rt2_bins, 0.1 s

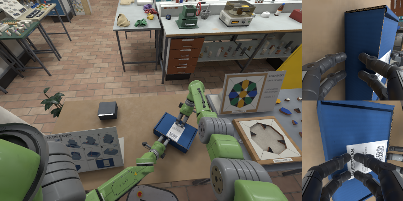R 538 -75 95, -42 16 -89, -83 33 45, 3, tips 19 -10 147, 18 10 147, -18 9 147, -18 -10 147. L 416 4 43, 74 -28 -61, 57 -22 79, 21, tips 18 18 146, 18 -19 147, -18 -19 146, -18 18 146. Base. Camera 104 17 845, 60 14 -79, 22 -97 0

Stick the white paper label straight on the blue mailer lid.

0 124 130 130 127 127 129 227 128 128 128 128 128 128 128 128 128 128 128 128 128 128 128 128 128 128 209 128 128 128 128 128 128 128 128 128 128 128 128 128 128 128
